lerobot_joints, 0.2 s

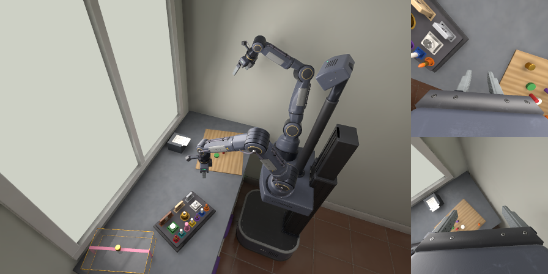R joints 2 6 22 63 -41 94 34, 463 -322 512, 41 -23 -88, -49 -87 0, 105. L joints -4 31 -7 94 -20 55 32, 492 246 127, 0 0 -100, 39 -92 0, 37. Torso joints 501. Base. Camera 211 963 1169, 26 -67 -70, -93 -36 0
{"right_j1.pos": 2.5, "right_j2.pos": 5.9, "right_j3.pos": 22.3, "right_j4.pos": 62.5, "right_j5.pos": -41.1, "right_j6.pos": 94.2, "right_j7.pos": 34.4, "right_grip.pos": 95, "left_j1.pos": -4.2, "left_j2.pos": 31.3, "left_j3.pos": -7.2, "left_j4.pos": 94.3, "left_j5.pos": -20.1, "left_j6.pos": 55.2, "left_j7.pos": 32.4, "left_grip.pos": 33, "t1.pos": 501.5, "forward.pos": 0.0, "left.pos": 0.0, "turn_left.pos": 0.0}

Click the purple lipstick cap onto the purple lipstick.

{"right_j1.pos": 2.5, "right_j2.pos": 5.9, "right_j3.pos": 22.3, "right_j4.pos": 62.5, "right_j5.pos": -41.0, "right_j6.pos": 94.2, "right_j7.pos": 34.4, "right_grip.pos": 95, "left_j1.pos": -10.5, "left_j2.pos": 34.1, "left_j3.pos": -6.5, "left_j4.pos": 93.9, "left_j5.pos": -20.1, "left_j6.pos": 55.5, "left_j7.pos": 39.3, "left_grip.pos": 34, "t1.pos": 501.5, "forward.pos": 0.0, "left.pos": -0.1, "turn_left.pos": 0.0}
